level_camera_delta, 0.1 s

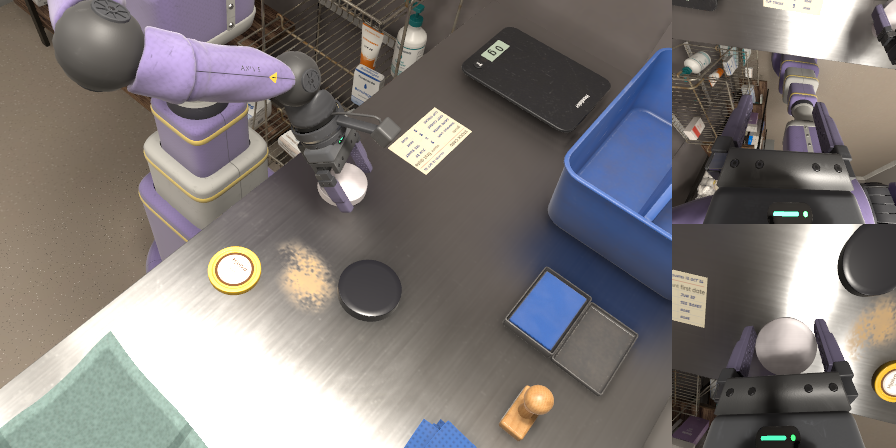R 74 641 497, 49 85 -19, -38 0 -93, 65. L 134 444 714, 0 100 0, -66 0 -75, 68. Camera 699, 6 83 56, 100 -8 0

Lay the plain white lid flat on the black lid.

R511501454499512500495 L500500500
